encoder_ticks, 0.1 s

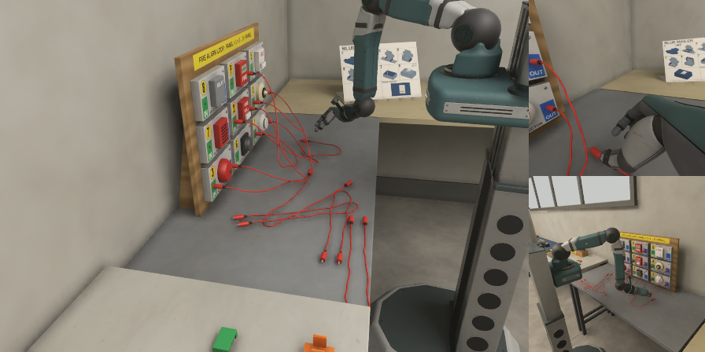R joints 34 71 111 -63 56, 544 -279 877, 72 12 -68, 25 -96 9, 15, tips 15 26 125, 16 68 125, 6 43 74. Torso joints 796. Base. Camera 155 1236 1442, 34 -83 -45, -93 -36 -4
2432,2857,3312,1333,2690,15,15,26,125,16,68,125,6,43,74,796,0,0,2048

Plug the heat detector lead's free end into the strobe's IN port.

2437,2916,3267,1314,2803,14,15,26,124,15,68,125,6,44,74,796,0,0,2048
